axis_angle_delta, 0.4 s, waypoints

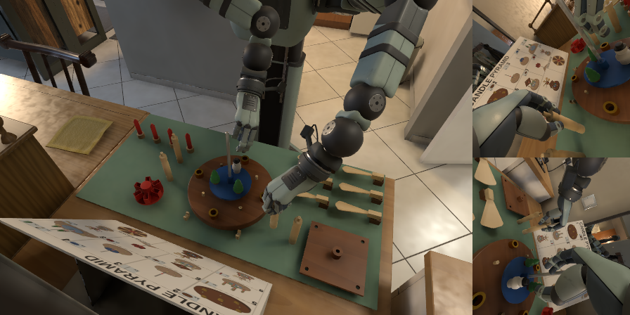R 520 71 157, 27 -24 -93, 91 39 16, 30, tips 12 18 104, 20 61 105, 6 61 105, -8 34 55. L 639 198 120, 5 -5 -100, -72 69 -7, 8, tips 12 -30 104, 20 -51 105, 5 -50 105, -8 -34 49. Base. Camera 968 244 646, -61 -25 -75, -36 93 -2

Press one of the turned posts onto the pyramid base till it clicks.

right position: -2.3 -10.2 1.7; rotation: 0.77 0.55 -0.33 9.4; gripper: 3.1; thumb: 0.0 0.0 0.0; index: 0.0 0.0 0.0; middle: 0.0 0.0 0.0; ring: 0.0 0.0 0.0
left position: -1.1 -8.3 2.5; rotation: 0.13 -0.20 0.97 8.0; gripper: 0.0; thumb: 0.1 -1.0 -0.3; index: -0.1 0.6 -0.2; middle: 0.0 0.3 -0.1; ring: 0.0 -0.2 -0.2
base: 0.0 0.0 0.0
